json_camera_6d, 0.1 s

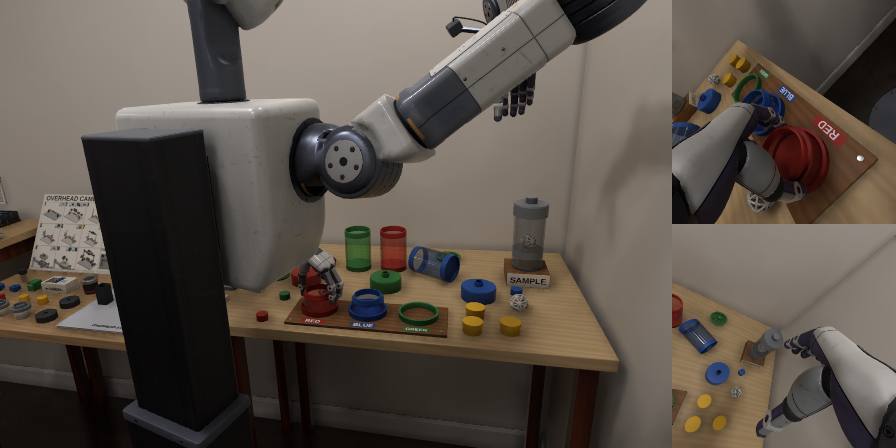R 353 -234 975, 5 95 30, 48 -29 83, 96, tips 15 -12 123, 21 106 124, 4 106 125, -13 107 122, -28 104 102. L -44 180 1177, 4 95 30, -87 -11 48, 72, tips 14 -2 125, 24 -90 126, 7 -90 125, -10 -43 56, -22 -42 51. Base. Camera 1391, -5 -95 -30
{"right": {"position": [0.353, -0.234, 0.975], "rotation": [-0.875, -0.105, 0.473, 0.482, -0.286, 0.829], "gripper": 0.096, "thumb": [0.015, -0.012, 0.123], "index": [0.021, 0.106, 0.124], "middle": [0.004, 0.106, 0.125], "ring": [-0.013, 0.107, 0.122], "little": [-0.028, 0.104, 0.102]}, "left": {"position": [-0.044, 0.180, 1.177], "rotation": [-0.487, 0.281, -0.827, -0.872, -0.109, 0.476], "gripper": 0.072, "thumb": [0.014, -0.002, 0.125], "index": [0.024, -0.090, 0.126], "middle": [0.007, -0.090, 0.125], "ring": [-0.010, -0.043, 0.056], "little": [-0.022, -0.042, 0.051]}, "base": [0.000, 0.000, 0.000]}

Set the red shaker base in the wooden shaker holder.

{"right": {"position": [0.353, -0.234, 0.975], "rotation": [-0.875, -0.105, 0.473, 0.482, -0.286, 0.828], "gripper": 0.096, "thumb": [0.015, -0.012, 0.123], "index": [0.021, 0.106, 0.124], "middle": [0.004, 0.106, 0.125], "ring": [-0.013, 0.107, 0.122], "little": [-0.028, 0.104, 0.102]}, "left": {"position": [-0.044, 0.185, 1.179], "rotation": [-0.487, 0.282, -0.827, -0.872, -0.109, 0.477], "gripper": 0.057, "thumb": [0.016, -0.029, 0.123], "index": [0.022, -0.077, 0.126], "middle": [0.007, -0.075, 0.123], "ring": [-0.011, -0.042, 0.056], "little": [-0.021, -0.042, 0.051]}, "base": [0.000, 0.000, 0.000]}
